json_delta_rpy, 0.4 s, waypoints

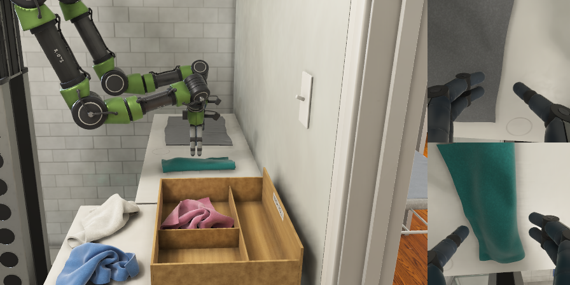R 536 -10 82, 0 0 -100, 0 -100 0, 83, tips 0 -51 146, 12 49 147, -12 50 147. L 561 237 71, 0 0 -100, 0 -100 0, 38, tips 0 29 145, 12 -27 146, -12 -27 146. Base. Camera 494 -1484 602, 7 94 -32, 100 -7 1

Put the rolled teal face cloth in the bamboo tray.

{"right": {"position": {"x": 2.0, "y": -0.8, "z": -6.9}, "rotation": {"roll": -0.1, "pitch": -0.1, "yaw": 0.1}, "grip": 0.61, "thumb": {"thumb_x": 0.0, "thumb_y": 5.0, "thumb_z": 0.0}, "index": {"index_x": 0.0, "index_y": -3.5, "index_z": 0.0}, "middle": {"middle_x": 0.0, "middle_y": -4.0, "middle_z": 0.0}}, "left": {"position": {"x": -0.3, "y": 0.3, "z": 0.0}, "thumb": {"thumb_x": 0.0, "thumb_y": -0.2, "thumb_z": 0.0}, "index": {"index_x": 0.0, "index_y": 0.2, "index_z": 0.0}, "middle": {"middle_x": 0.0, "middle_y": 0.1, "middle_z": 0.1}}}
